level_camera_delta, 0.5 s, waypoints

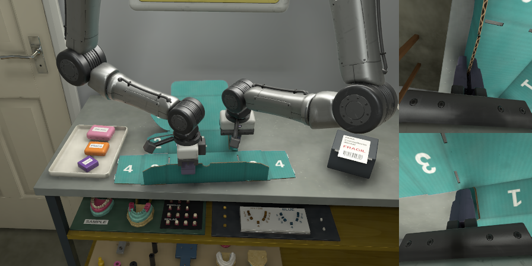R 105 638 888, -1 98 17, -100 0 -4, 0. L -33 649 773, 0 100 1, -5 -1 100, 3. Base. Camera 704, 0 57 83, 100 0 0

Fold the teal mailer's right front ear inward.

R533463412484500498501 L499504501500500499498 B500500500
